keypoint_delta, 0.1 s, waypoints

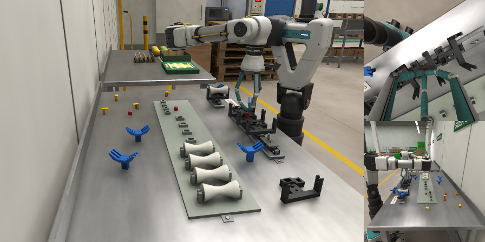R 255 357 1041, 0 100 0, -77 0 -64, 1, tips 0 -7 200, 6 4 199, -6 4 200. Base. Camera 438, 1 37 93, 100 -2 0

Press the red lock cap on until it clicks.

R500518501497500497504500503t500501500i499500500m501499500 B500500500
